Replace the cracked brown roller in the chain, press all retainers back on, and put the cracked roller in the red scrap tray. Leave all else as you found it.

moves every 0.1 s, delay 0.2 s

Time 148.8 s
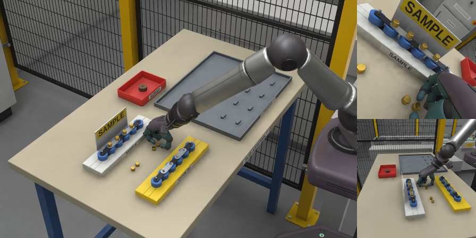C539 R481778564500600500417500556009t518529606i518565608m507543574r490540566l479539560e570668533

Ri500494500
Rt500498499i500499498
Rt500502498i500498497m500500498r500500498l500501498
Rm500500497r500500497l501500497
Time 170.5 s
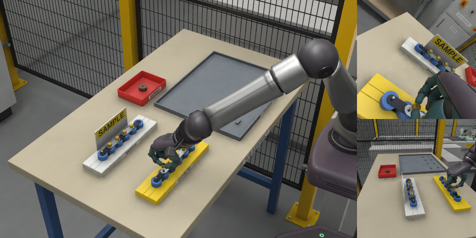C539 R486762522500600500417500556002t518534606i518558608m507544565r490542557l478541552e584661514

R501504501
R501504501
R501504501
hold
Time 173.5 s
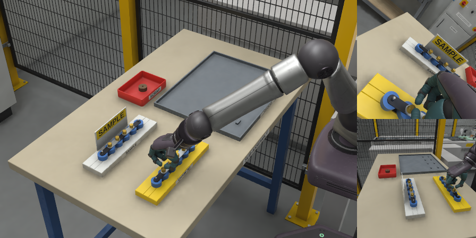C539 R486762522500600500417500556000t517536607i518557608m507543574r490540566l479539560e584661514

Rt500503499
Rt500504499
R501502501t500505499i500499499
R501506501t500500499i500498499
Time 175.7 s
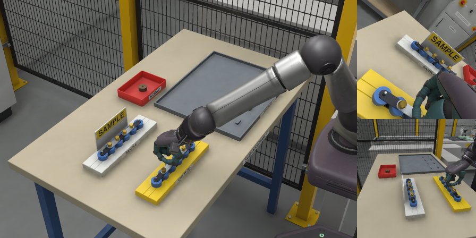C539 R489762527500600500417500556000t517539606i519550608m507544566r490542559l479541554e586658516

R503507502
R502506500t500502499i500498499m499500501
R502507500t500503499r500500501
R502508500
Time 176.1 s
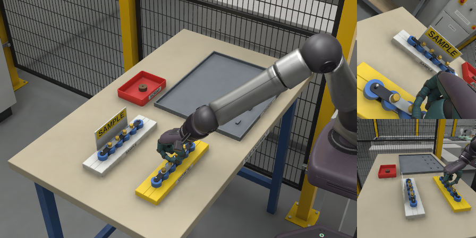C539 R491764530500600500417500556000t518539606i519550607m507544566r490542559l479541554e586658516

hold
Rr500500499
hold
Rm500500499
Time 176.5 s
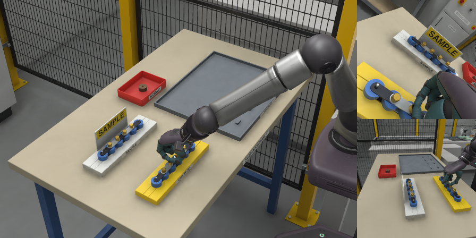C539 R491764530499600500417500556000t517540605i519550606m506544567r490542560l479541554e586659516

hold
R501505501
R502499501
R503492503
R508489511
R513489519
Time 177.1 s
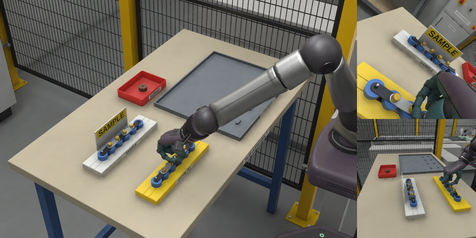C539 R491764530500600500417500556000t517540606i519550607m506544566r490541559l479540554e586659516

R516495522i501497498
R514502519
R509506512
R505507506
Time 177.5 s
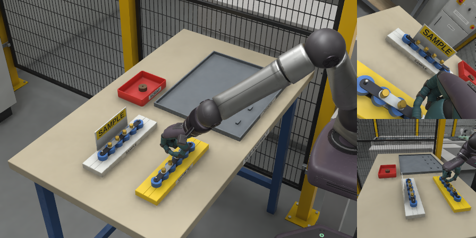C539 R494762535500600500417500556000t517540606i519551608m506544566r490541559l479540554e589656519

R503507502
R502507501t501502499i500498499m500500501
R502507501i500497499r500500501
R501508500t501503499
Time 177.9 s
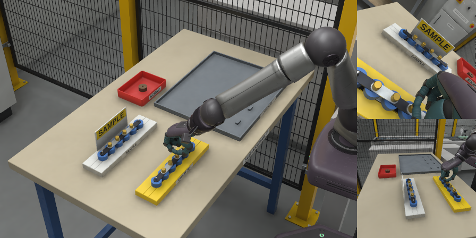C539 R496764538500600500417500556000t517540606i520551607m506544566r490541559l479540554e589655519

hold
Rr499500499
hold
hold
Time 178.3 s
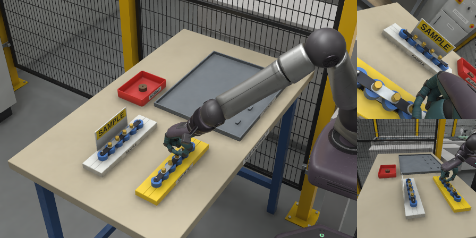C539 R496764538500600500417500556000t517539605i520550606m506544567r490541560l479540554e588656519

R503499501
R504492503
R509489511
R513489519
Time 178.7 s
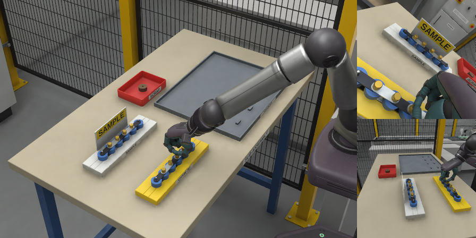C539 R496764538500600500417500556000t517540606i520550607m506544567r490541559l478540554e589656519

R516495522
R514502519
R509506512
R505507506
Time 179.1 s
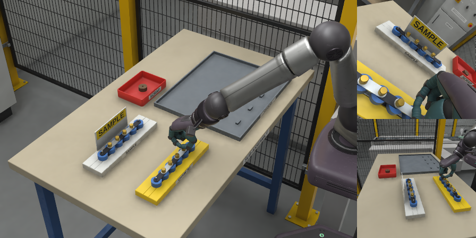C539 R500762544500600500417500556000t517540606i519551608m506544567r490541559l478540554e592653522

R502507502
R502507501t500502499i500498499
R501507501r500500501l500500501
R502508501t501503499i501498499
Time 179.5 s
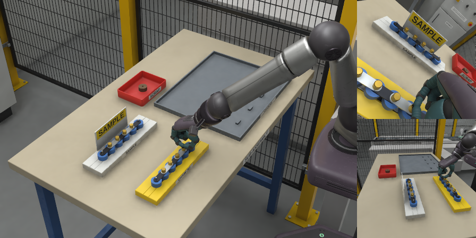C539 R502764546500600500417500556000t517540606i519550607m506544567r490541559l478540554e592653522

hold
Rr500501499l501500499
R501506500i500498500
hold
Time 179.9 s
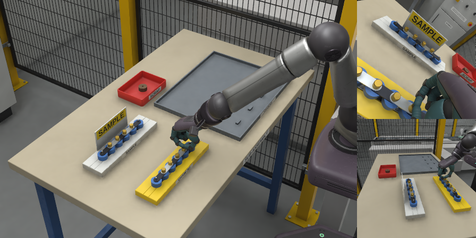C539 R502764546499600500417500556000t518539605i520550606m506544567r490541560l478540554e591653522

hold
R501496500t500500504i499501504
R501485500t501483516i496520517m500499503r500499503l500500502
R501468501t497460519i495546519m500500506r500498504l500500503
R503456503t497453513i496552512m500501504r500499503l500499503
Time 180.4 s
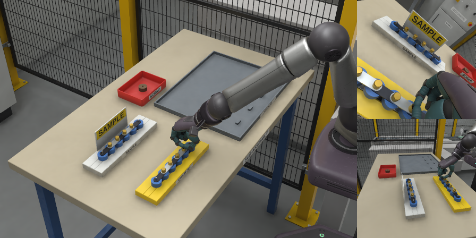C539 R502764546500600500417500556000t517540606i520550607m506544567r490542559l479540553e591653522

R503450506t499468503i499533500m500500504r500500502
R503453509t500484497r500500502l500500502
R503463512t500494498m500499502r500500502l500500502
R503474513r500500502
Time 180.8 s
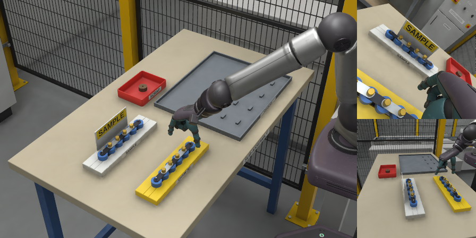C539 R502752547500600500417500556065t515493625i515603625m506544572r490540563l478540557e599648527

R503485510i500501500r500500502
Rl501500501
hold
hold
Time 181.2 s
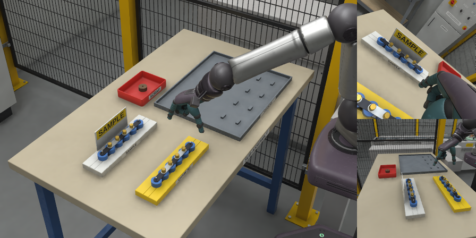C539 R503741551500600500417500556072t515488623i515606624m506543574r490540566l478540559e604646532

hold
hold
hold
hold
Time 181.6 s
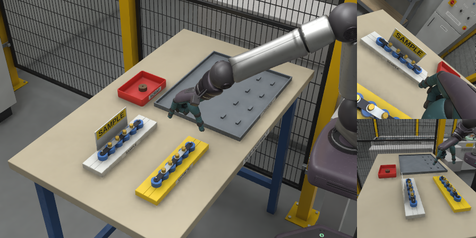C539 R503741551500600500417500556071t515487623i515605624m506543574r490540566l479540559e604645532

hold
hold
hold
hold
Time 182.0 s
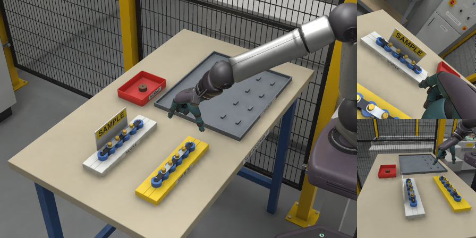C539 R503741551500600500417500556071t515487623i515605624m506543574r490540566l479540559e604645532

done
